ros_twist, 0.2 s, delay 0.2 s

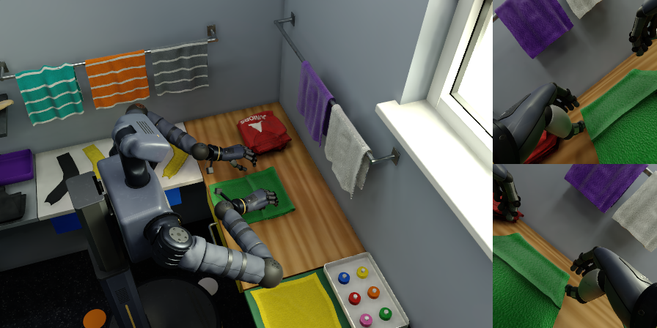R 511 -15 880, 57 5 -82, 82 7 57, 30, tips 15 25 124, 21 69 126, 4 69 126, -13 70 122, -28 72 109. L 538 196 879, 55 -18 -82, -77 27 -58, 31, tips 15 -24 124, 21 -69 125, 4 -70 125, -12 -70 122, -28 -72 109. Base. Camera -98 -1083 2397, 30 62 -73, 90 -44 -1

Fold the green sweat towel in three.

right_twist: {linear: {x: 0.040, y: -0.001, z: 0.031}, angular: {x: -0.05, y: 0.27, z: -0.02}}
right_gripper: {position: 0.030}
right_thumb: {thumb_x: 0.000, thumb_y: 0.000, thumb_z: 0.000}
right_index: {index_x: 0.000, index_y: 0.000, index_z: 0.000}
right_middle: {middle_x: 0.000, middle_y: 0.000, middle_z: 0.000}
right_ring: {ring_x: 0.000, ring_y: 0.000, ring_z: 0.000}
right_little: {little_x: 0.000, little_y: 0.000, little_z: 0.000}
left_twist: {linear: {x: 0.040, y: -0.005, z: 0.028}, angular: {x: 0.12, y: 0.25, z: 0.03}}
left_gripper: {position: 0.031}
left_thumb: {thumb_x: 0.000, thumb_y: 0.000, thumb_z: 0.000}
left_index: {index_x: 0.000, index_y: 0.000, index_z: 0.000}
left_middle: {middle_x: 0.000, middle_y: 0.000, middle_z: 0.000}
left_ring: {ring_x: 0.000, ring_y: 0.000, ring_z: 0.000}
left_little: {little_x: 0.000, little_y: 0.000, little_z: 0.000}
cmd_vel: {linear: {x: 0.000, y: 0.000}, angular: {z: 0.00}}
